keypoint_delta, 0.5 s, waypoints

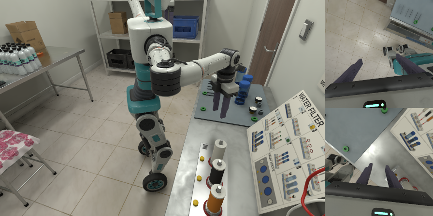R 249 490 625, 3 100 1, 32 0 -95, 49. L 38 257 1310, 0 100 0, 21 0 -98, 128. Base. Camera 633, -2 59 80, 100 3 0

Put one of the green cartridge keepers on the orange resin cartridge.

R490577694468498490466498490 L500500500 B500500500
